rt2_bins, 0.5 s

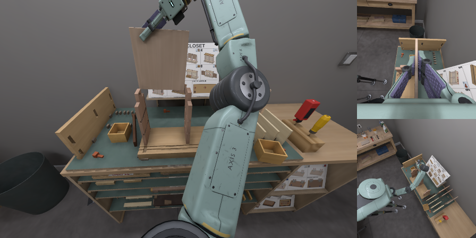R 746 82 491, 4 78 -63, 100 -1 5, 5. Base. Camera 243 -5 509, 80 -4 -60, -6 -100 0

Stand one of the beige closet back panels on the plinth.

0 127 127 122 122 136 129 255 128 128 128
